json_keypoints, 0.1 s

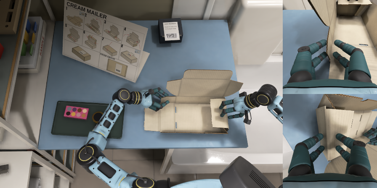R 469 -121 938, -1 47 -88, -2 88 47, 30, tips 19 -24 131, 19 22 131, -19 24 131, -19 -23 131. L 532 159 901, 17 -88 -44, -98 -17 -5, 17, tips 19 18 130, 19 -15 131, -19 -14 130, -19 16 130. Base. Camera -14 242 2159, 41 2 -91, 5 -100 0
{"right": {"points": [470.8, -177.1, 1044.0, 469.7, -143.1, 926.3, 468.8, -99.3, 949.4], "thumb": [18.9, -23.5, 131.3], "index": [18.6, 22.2, 130.8], "middle": [-18.6, 23.7, 131.2], "ring": [-18.6, -23.0, 131.3]}, "left": {"points": [511.9, 265.0, 954.1, 514.4, 156.1, 900.5, 550.4, 162.2, 902.3], "thumb": [18.5, 18.0, 129.9], "index": [18.6, -14.7, 130.8], "middle": [-18.6, -14.2, 129.9], "ring": [-18.6, 16.1, 130.2]}, "base": [0.0, 0.0, 0.000]}

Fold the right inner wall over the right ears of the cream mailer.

{"right": {"points": [470.7, -177.9, 1041.5, 470.0, -141.8, 924.7, 469.2, -100.9, 946.6], "thumb": [18.9, -23.9, 131.2], "index": [18.6, 18.8, 130.2], "middle": [-18.6, 23.1, 131.1], "ring": [-18.6, -23.1, 131.2]}, "left": {"points": [506.3, 289.1, 969.3, 502.5, 179.9, 914.0, 551.0, 188.0, 916.4], "thumb": [18.5, 22.6, 130.2], "index": [18.6, -23.2, 130.9], "middle": [-18.6, -21.7, 130.2], "ring": [-18.6, 22.6, 130.6]}}
